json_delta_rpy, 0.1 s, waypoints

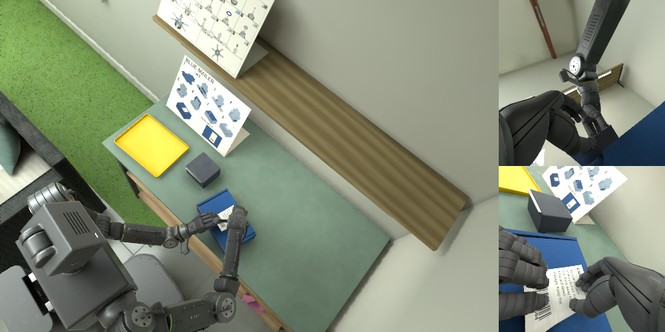R 561 -72 96, -12 -2 -99, 83 55 -11, 21, tips 13 23 104, 18 56 106, 3 57 105, -10 56 102, -23 57 92. L 485 -51 120, 91 -32 -27, -26 9 -96, 34, tips 13 -16 105, 18 -62 105, 4 -63 105, -10 -63 102, -23 -64 92. Base. Camera 213 -323 1505, 36 25 -90, 76 -64 12

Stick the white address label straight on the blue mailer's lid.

{"right": {"position": {"x": -0.2, "y": -1.1, "z": -5.0}, "rotation": {"roll": -0.4, "pitch": 0.6, "yaw": 0.0}, "grip": 0.33, "thumb": {"thumb_x": 0.1, "thumb_y": -0.4, "thumb_z": 0.3}, "index": {"index_x": 0.0, "index_y": 0.0, "index_z": -1.0}, "middle": {"middle_x": -0.2, "middle_y": 10.4, "middle_z": 3.0}, "ring": {"ring_x": 0.0, "ring_y": -0.1, "ring_z": 0.0}, "little": {"little_x": -0.1, "little_y": -0.1, "little_z": 0.0}}, "left": {"position": {"x": -0.3, "y": 48.7, "z": 4.9}, "rotation": {"roll": 2.9, "pitch": 8.8, "yaw": 2.8}, "grip": 0.43, "thumb": {"thumb_x": -0.3, "thumb_y": 0.5, "thumb_z": 0.1}, "index": {"index_x": 0.0, "index_y": -1.0, "index_z": 0.0}, "middle": {"middle_x": 0.0, "middle_y": 0.2, "middle_z": 0.7}, "ring": {"ring_x": 0.1, "ring_y": 0.7, "ring_z": 0.0}, "little": {"little_x": -0.1, "little_y": -0.2, "little_z": 0.0}}}
